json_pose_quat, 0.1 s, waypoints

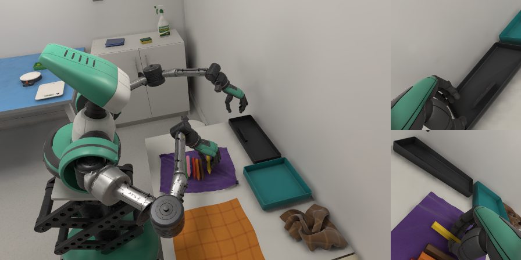R 525 -116 36, -1 0 -100, 99 -16 -1, 11, tips 15 33 124, 21 59 126, 4 59 125, -13 56 122, -28 56 109. L 719 93 119, 0 0 -100, -96 27 0, 36, tips 15 -21 124, 21 -72 125, 4 -72 125, -13 -73 122, -28 -75 110. Base. Camera 333 -831 802, 15 77 -63, 97 -24 -5
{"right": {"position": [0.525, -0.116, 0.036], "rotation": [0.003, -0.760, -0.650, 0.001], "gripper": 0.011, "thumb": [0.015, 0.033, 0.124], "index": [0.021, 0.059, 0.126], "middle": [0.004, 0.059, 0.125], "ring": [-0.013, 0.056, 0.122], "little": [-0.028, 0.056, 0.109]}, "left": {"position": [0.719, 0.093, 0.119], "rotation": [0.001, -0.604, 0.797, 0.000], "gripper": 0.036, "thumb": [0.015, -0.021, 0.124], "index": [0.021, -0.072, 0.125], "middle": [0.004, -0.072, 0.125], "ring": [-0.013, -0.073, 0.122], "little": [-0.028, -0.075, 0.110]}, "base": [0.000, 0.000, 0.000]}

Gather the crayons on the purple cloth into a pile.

{"right": {"position": [0.508, -0.116, 0.044], "rotation": [0.003, -0.760, -0.650, 0.002], "gripper": 0.000, "thumb": [0.015, 0.040, 0.122], "index": [0.021, 0.055, 0.124], "middle": [0.004, 0.058, 0.124], "ring": [-0.013, 0.055, 0.121]}, "left": {"rotation": [0.001, -0.602, 0.799, 0.000]}}
